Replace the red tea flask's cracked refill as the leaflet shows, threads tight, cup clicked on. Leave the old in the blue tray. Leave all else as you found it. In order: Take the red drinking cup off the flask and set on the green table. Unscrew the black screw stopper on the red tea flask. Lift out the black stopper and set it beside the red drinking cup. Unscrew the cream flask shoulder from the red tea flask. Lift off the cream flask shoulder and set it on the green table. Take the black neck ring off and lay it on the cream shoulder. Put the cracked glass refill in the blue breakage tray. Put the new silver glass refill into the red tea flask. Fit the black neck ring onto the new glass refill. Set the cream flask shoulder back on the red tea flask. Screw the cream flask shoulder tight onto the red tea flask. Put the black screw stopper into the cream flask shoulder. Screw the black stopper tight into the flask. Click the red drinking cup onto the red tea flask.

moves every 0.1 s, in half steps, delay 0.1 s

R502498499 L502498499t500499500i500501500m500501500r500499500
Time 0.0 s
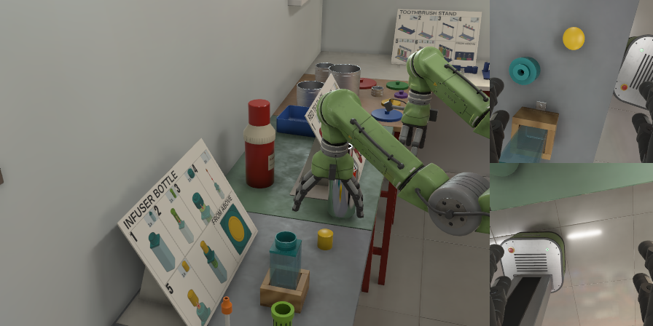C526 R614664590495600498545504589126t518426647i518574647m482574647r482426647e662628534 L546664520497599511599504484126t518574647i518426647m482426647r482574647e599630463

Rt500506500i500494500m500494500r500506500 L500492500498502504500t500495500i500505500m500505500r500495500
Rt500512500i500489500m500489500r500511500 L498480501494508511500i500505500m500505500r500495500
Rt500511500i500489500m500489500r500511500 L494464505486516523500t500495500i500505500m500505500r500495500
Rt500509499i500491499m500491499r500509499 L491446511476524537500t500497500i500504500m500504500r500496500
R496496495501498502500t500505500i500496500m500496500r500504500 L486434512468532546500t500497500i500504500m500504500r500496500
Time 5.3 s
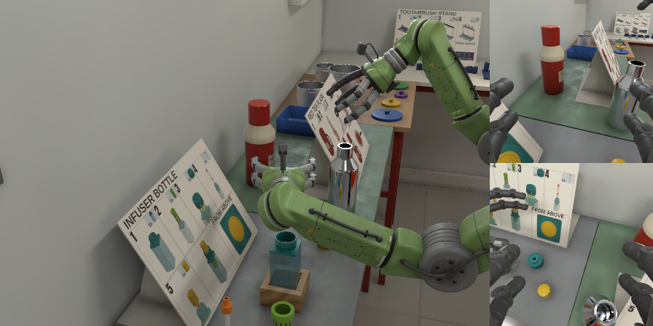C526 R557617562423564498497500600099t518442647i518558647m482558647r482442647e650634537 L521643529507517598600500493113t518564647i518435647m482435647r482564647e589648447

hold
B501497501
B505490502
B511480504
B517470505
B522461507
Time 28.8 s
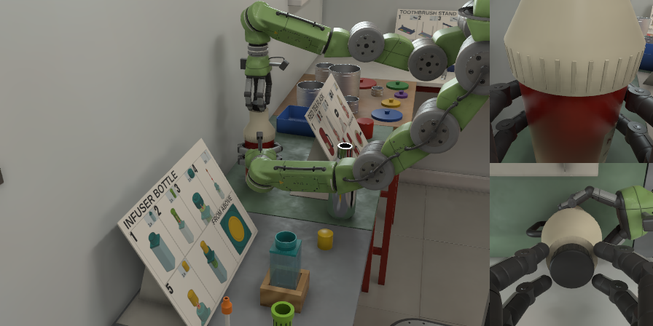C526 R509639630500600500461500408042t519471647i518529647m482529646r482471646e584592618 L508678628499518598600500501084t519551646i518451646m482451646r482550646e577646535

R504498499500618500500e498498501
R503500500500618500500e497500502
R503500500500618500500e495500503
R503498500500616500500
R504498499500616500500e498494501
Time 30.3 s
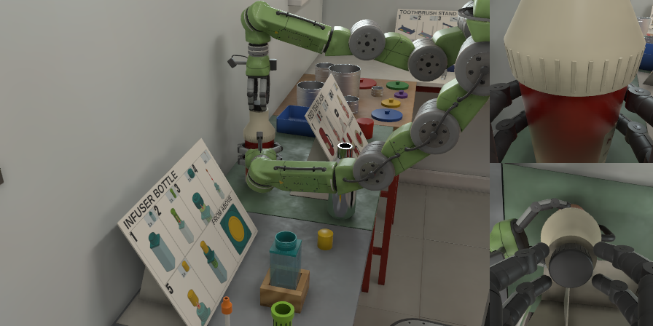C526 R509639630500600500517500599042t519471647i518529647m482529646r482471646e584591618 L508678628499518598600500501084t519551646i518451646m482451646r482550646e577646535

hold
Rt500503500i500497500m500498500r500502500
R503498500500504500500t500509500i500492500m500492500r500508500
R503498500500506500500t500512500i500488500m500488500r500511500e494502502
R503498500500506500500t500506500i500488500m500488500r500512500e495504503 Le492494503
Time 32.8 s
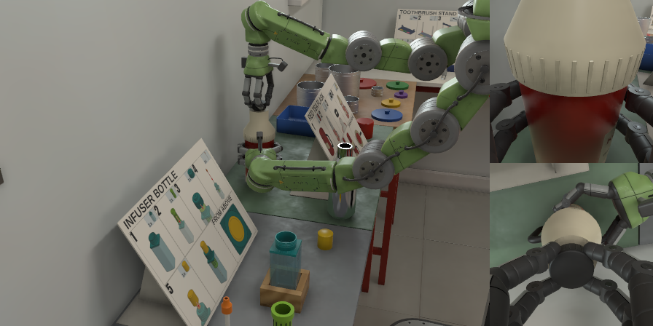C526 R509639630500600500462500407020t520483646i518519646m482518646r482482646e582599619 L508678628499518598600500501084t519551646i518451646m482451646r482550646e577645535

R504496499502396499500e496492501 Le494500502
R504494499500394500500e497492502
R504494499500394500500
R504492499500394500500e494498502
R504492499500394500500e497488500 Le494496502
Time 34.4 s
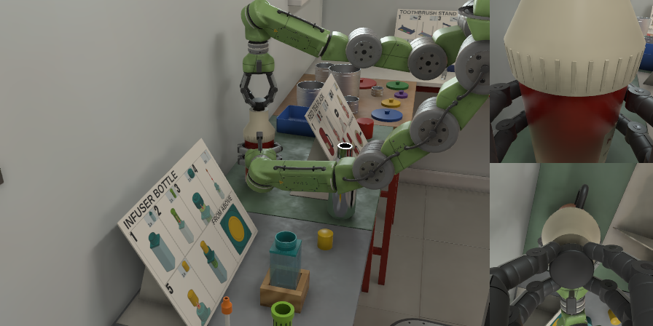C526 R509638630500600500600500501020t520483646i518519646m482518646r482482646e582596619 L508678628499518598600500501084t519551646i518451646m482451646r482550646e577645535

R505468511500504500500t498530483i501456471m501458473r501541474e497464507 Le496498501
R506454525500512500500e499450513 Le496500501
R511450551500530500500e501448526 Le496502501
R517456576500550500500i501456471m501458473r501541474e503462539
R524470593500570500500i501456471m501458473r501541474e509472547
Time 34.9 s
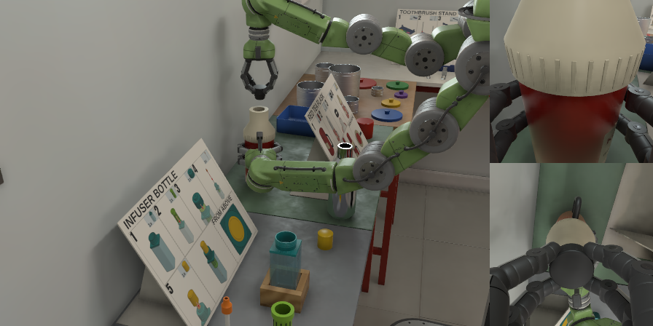C526 R510628638500600500599500486020t520483646i518519646m482518646r482482646e583587622 L508678628499518598600500501084t519551646i518451646m482451646r482550646e577646535

R530486601500584500500i501456471m501458473r501541474
R537496604500592500500i501456471m501458473r501541474e515492553
R543502602502596499500i501456471m501458473r501541474e517506552
R548508599502596499500i501456471m501458473r501541474e519514551
R551512596502596499500i501456471m501458473r501541474e523512550
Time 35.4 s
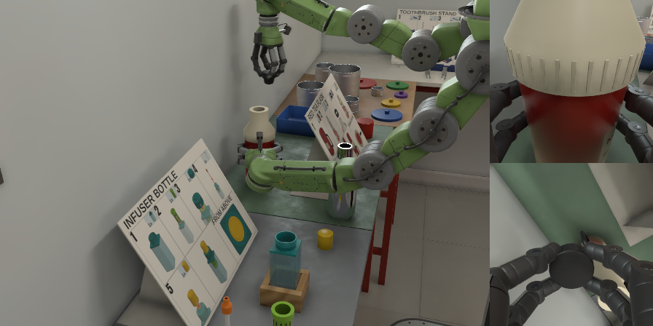C526 R519626665500600500558500419020t520483646i518519646m482518646r482482646e587583635 L508678628499518598600500501084t519551646i518451646m482451646r482550646e577646535

R556516593500596500500i501456471m501458473r501541474e526514548 Li501558479m501560479r501439479
R561516589500596500500i501456471m501458473r501541474e530514545
R566520586502596499500t498530484i501456471m501458473r501541474e533516540
R569522581502598499500i501456471m501458473r501541474e534520537
R573524576502596499500i501456471m501458473r501541474e539520534 Le492492503
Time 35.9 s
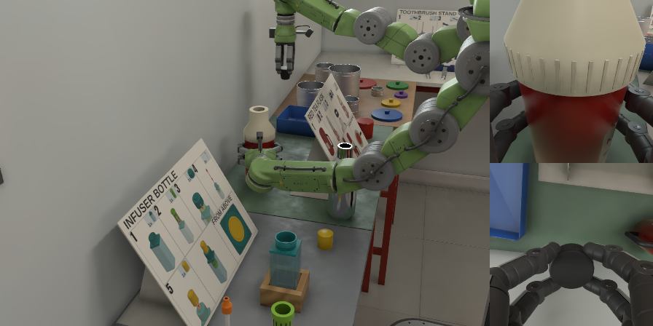C526 R534631690500600500473500404020t519483646i518519646m482518646r482482646e595587647 L508678628499518598600500501084t519551646i518451646m482451646r482550646e577646535

R577526571500596500500i501456471m501458473r502541474e540526533 Li501558479m501560479r501439479
R582528567500598500500i501456471m502458474r502541474e541528530 Li501558479m501560479r501439479
R586532562502596499500i501456471m502458474r502541474e543528526 Li501558479m501560479r501439479
R586532556502596499500i502456471m502458473r502541474e547528521 Li501558479m501560479r501439479
R589536550500596500500i502456471m502458473r502541474e549528517 Li501558479m501560479r501439479e492492503
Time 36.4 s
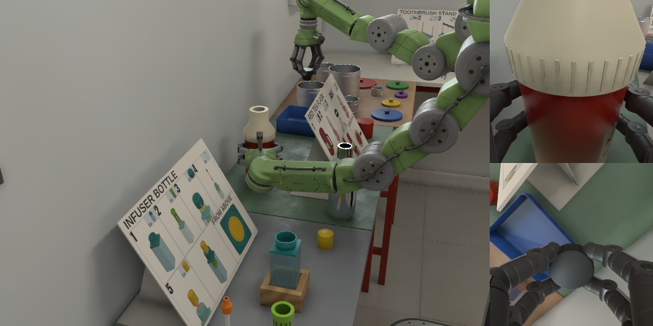C526 R555639708500600500408500461020t519483646i518519646m482518646r482482646e607594655 L508678628499518598600500501084t519551646i518451646m482451646r482550646e577646535

R591536546500596500500i502456471m502458473r502541474e551526513 Li501558479m501560479r501439479
R595536541502596499500i502456471m502458473r502541474e549532510 Li501558479m501560479r501439479
R596540535502590499500i502456471m502458473r502541474e549536507 Li501558479m501560479r501439479
R595540531500580500500i502456471m502458473r502541474e548532503 Li501558479m501560479r501439479
R596542525499562498500i502456471m502458473r502541474 Li501558479m501560480r501439480
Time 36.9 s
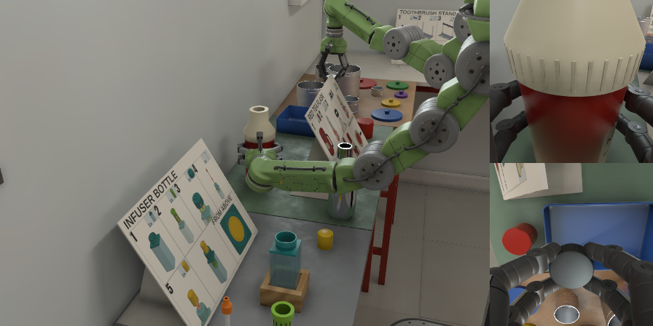C526 R580649720500600500410500545020t519483646i518519646m482518646r482482646e621603658 L508678628499518598600500501084t519551646i518451646m482451646r482550646e577646535

R597544520499544498500i502456471m502458473r502541474
R598548514502524499500i502456471m502458473r502541474
R597550510502510499500i502456471m502458473r502541474
R595554506i502456471m502458473r502541474
R593556503i502456471m502458473r502541474
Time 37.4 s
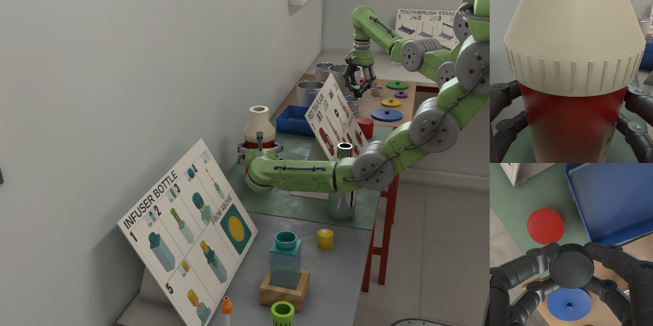C526 R606662725500600500427500568020t519483646i518519646m482518646r482482646e635612656 L508678628499518598600500501084t519551646i518451646m482451646r482550646e577646535

R589562498i502456471m502458473r502541474
R581568494500500500500i502456471m502458473r502541474
R573576492i502456471m502458473r502541474
R560580492i502456471m502458473r502541474
R541578493i502456470m502458473r502541474
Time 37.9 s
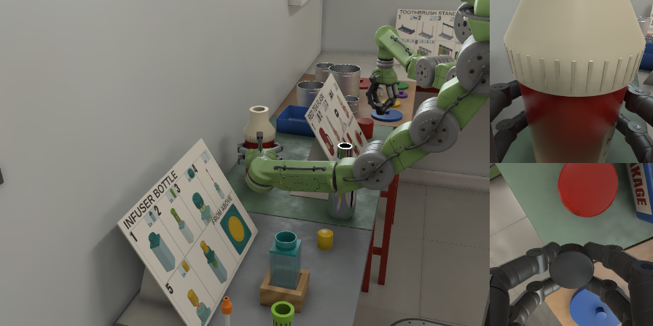C526 R627681725500600500427500568020t519483646i518519646m482518646r482482646e646624651 L508678628499518598600500501084t519551646i518451646m482451646r482550646e577646535

R525568494i502456470m502458473r502541474
R512550496i502456470m502458473r502541474
R505534497i502456471m502458473r502541474
R500518497i502456471m502458473r502541474
R500510497i502456471m502458473r502541474
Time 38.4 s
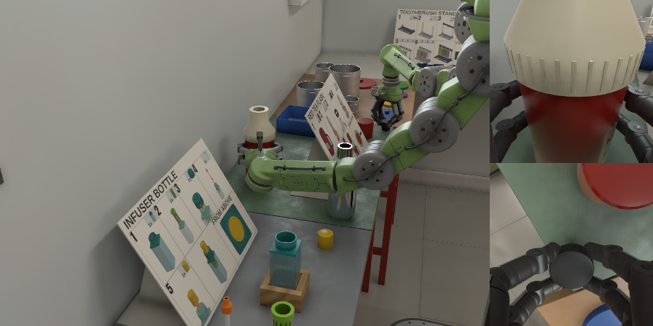C526 R632696724500600499427501568020t519483646i518519646m482518646r482482646e649632649 L508678628499518598600500501084t519551646i518451646m482451646r482550646e577646535

Ri502456470m502458473r502541474
R500500497i502456470m502458473r502541474
Ri502456470m502458473r502541474 Li501558479m501560480r501439480
Ri502456471m502458473r502541474 Li501558479m501560480r501439480
Rt499523489i502464480m502467482r502533482 Li501558479m501560480r501439480
R500498497500496500500t499508497i501487495m501488496r501512496 Li501558479m501560480r501439480
R500498497500494500500t500499500i500501500m500501500r500499500 Li501558479m501560480r501439480
Rt500499500i500501500m500501500r500499500 Li501558479m501560480r501439480
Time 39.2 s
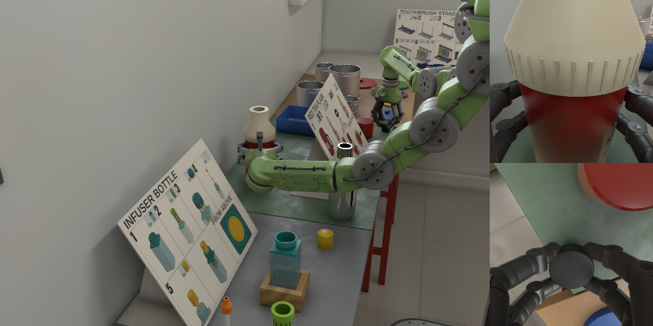C526 R632697724500600500426500567021t520482646i518519646m482518646r482482646e649633648 L508678628499518598600500501084t519551646i518451646m482451646r482550646e577646535

R502498499500498500500t500499500i500501500m500501500r500499500 Li501558479m501560480r501439480
Rt500499500i500501500m500502500r500499500 Li501558479m501560480r501439480
R500496497t499494500i500505500m500505500r500495500 Li501558479m501560480r501439480
R500486497t499487500i500512500m500513500r500487500 Li501558479m501560480r501439480
R499470498t499482500i500519500m500519500r500481500 Li501558479m501560480r501439480
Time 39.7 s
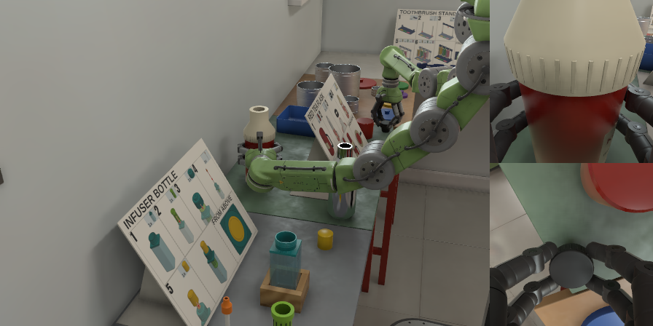C526 R632697724500600500425500566028t520478646i518523647m482522646r482478646e649633648 L508678628499518598600500501084t519551646i518451646m482451646r482550646e577646535

R493444500500504500500t499484500i500517500m500517500r500483500 Li501558479m501560480r501439480
R487422499500508500500i500510500 Li501558479m501560480r501439480
R473404500500512500500t500496500 Li501558479m501560480r501439480
R460400499500514500500 Li501558479m501560480r501439480
R447400498500516500500 Li501558479m501560480r501439480
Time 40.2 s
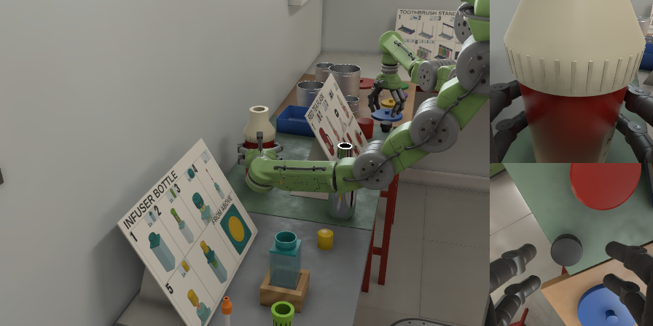C526 R629681724500600500428500570067t518458646i518541647m482542646r482458646e647626649 L509678628499518598600500501084t519551646i518451646m482451646r482550646e577646535

R436406496498516501500 Li501558479m501560480r501439480
R428410495498518501500 Li501558479m501560480r501439480
R421416492498518501500 Li501558479m501560480r501439480
R418422487500516500500e457446516 Li501558479m501560480r501439480
R415426484500516500500e454456515 Li501558479m501560480r501439480
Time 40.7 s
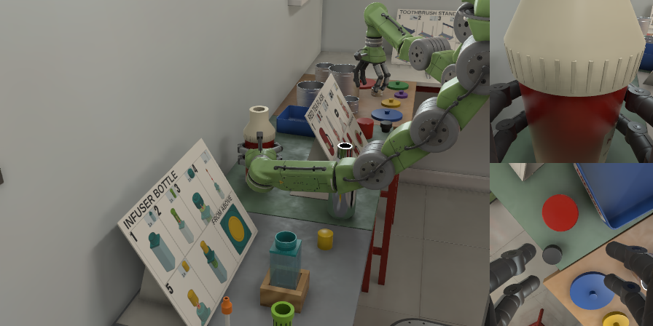C526 R611657723500600500440500580067t519458646i518542647m482542646r482458646e639609653 L508678628499518598600500501084t519551646i518451646m482451646r482550646e577646535

R412430479500518500500e453460514 Li501558479m501560480r501439480e497496502
R408434474500518500500e449464511 Li501558479m501560480r501439480
R408438470500518503500e449462507 Li501558479m501560480r501439480e498502501
R408440467500518503500e447462505 Li501558479m501560480r501439480
R409444461500518500500e445464502 Li501558479m501560480r501439480
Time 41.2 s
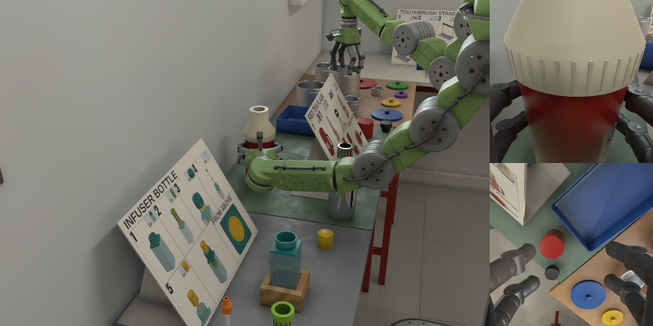C526 R587639718500600500454500589067t519458646i518542647m482542646r482458646e627598656 L508678628499518598600500501084t519551646i518451646m482451646r482550646e577646535

R407448455500516500500e445460495 Li501558479m501560480r501439480e497496502
R408452450501516502500e446462489 Li501558479m501560480r501439480
R409456444501518502500e446464487 Li501558479m501560480r501439480e497498502
R413460439501518502500e447470484 Li501558479m501560480r501439480
R414464434500516500500e447470481 Li501558479m501560480r501439480e497498502
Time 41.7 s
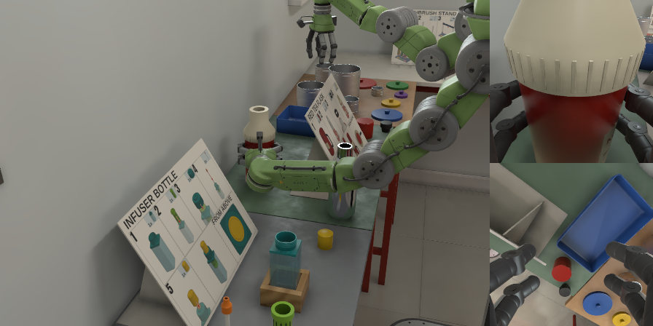C526 R562625707501600500468500595067t519458646i518542647m482542646r482458646e613587654 L508678628499518598600500501084t519551646i518451646m482451646r482550646e577645535

R415468428498516501500e447476477 Li501558479m501560480r501439480
R417474424500514503500e449478473 Li501558479m501560480r501439480e497500502
R422478421501512502500e452482467 Li501558479m501560480r501439480
R426484416501508502500 Li501558479m501560480r501439480
R429490410e456492462 Li501558479m501560480r501439480
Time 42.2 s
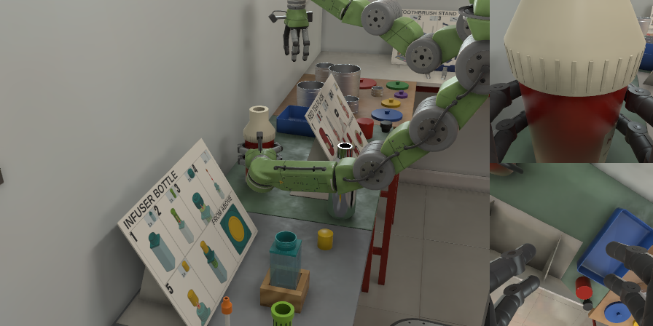C526 R539618688501600500482500598067t519458646i518542647m482542646r482458646e599580647 L508678628499518598600500501084t519551646i518451646m482451646r482550646e577646535

R434496407500502500500e457500460 Li501558479m501560480r501439480
R439500403e460504457 Li501558479m501560480r501439480
R444508400 Li501558479m501560480r501439480
R451516400 Li501558479m501560480r501439480
R457524398 Li501558479m501560480r501439480
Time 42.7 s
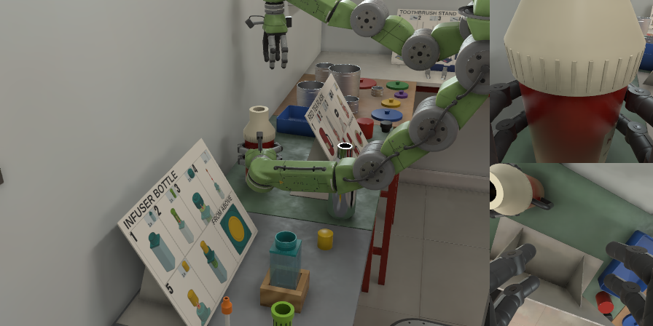C526 R521618663501600500484500599067t519458646i518542647m482542646r482458646e589579635 L508678628499518598600500501084t519551646i518451646m482451646r482550646e577646535

R463534399 Li501558479m501560480r501439480
R469544404e480538455 Li501558479m501560480r501439480
R476558414e484550460 Li501558479m501560480r501439480e494496502
R482570429e491552467 Li501558479m501560480r501439480
R490572451e498548477 Li501558479m501560480r501439480
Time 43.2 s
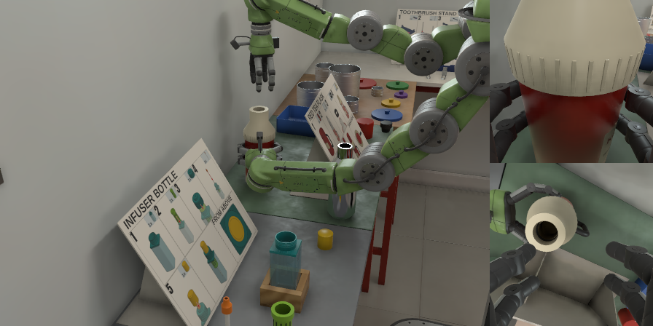C526 R511628638501600500484500599067t519458646i518542647m482542646r482458646e583586622 L508678628499518598600500501084t519551646i518451646m482451646r482550646e577646535

R498572470e501552487 Li501558479m501560480r501439480e492494503
R500560486 Li501558479m501560480r501439480
R502550496 Li501558479m501560480r501439480
R504534499 Li501558479m501560480r501439480
R503518500 Li501558479m501560480r501439480
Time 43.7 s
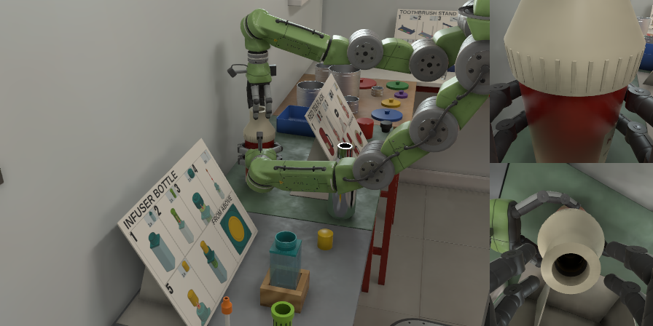C526 R509646630501600500484500599067t519458646i518542647m482542646r482458646e584598618 L508678628499518598600500501084t519551646i518451646m482451646r482550646e577646535

Li501558479m501560480r501439480
Li501558479m501560480r501439480
Li501558479m501560480r501439480
Li501558479m501560480r501439480
Li501558479m501560480r501439480
Li501558479m501560480r501439480
R503498498498502501500t500506500i500494500m500494500r500506500 Li501558479m501560480r501439480
